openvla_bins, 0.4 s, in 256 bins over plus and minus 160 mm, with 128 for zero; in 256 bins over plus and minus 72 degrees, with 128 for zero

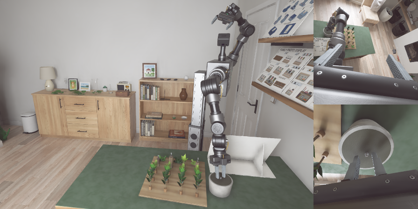R 371 413 1132, 5 100 6, 96 -7 26, 30. L 469 -589 1445, -61 72 -34, -79 -49 37, 110. Base. Camera 1627, 1 -96 -29

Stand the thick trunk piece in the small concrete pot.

123 94 123 128 121 126 121 128 128 128 128 128 128 255 128 128 128
